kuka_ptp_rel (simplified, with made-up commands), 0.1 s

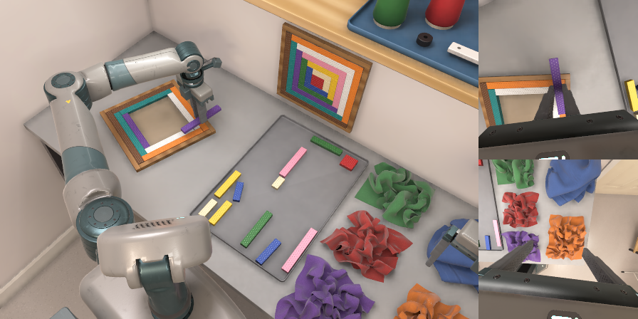R joints 109 58 -86 112 -73 104 -124, 520 -333 282, 0 0 -100, 0 -100 0, 128. L joints 84 72 -87 95 87 -84 16, 571 535 70, 5 -2 -100, -11 -99 1, 21. Torso joints 629. Camera -31 -240 1172, 42 41 -81, 70 -72 -1

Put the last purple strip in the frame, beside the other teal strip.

L: PTP_REL {A1 -0.38, A2 1.64, A3 0.35, A4 -2.48, A5 0.67, A6 0.40, A7 -5.06}
L: GRIP(0.0)
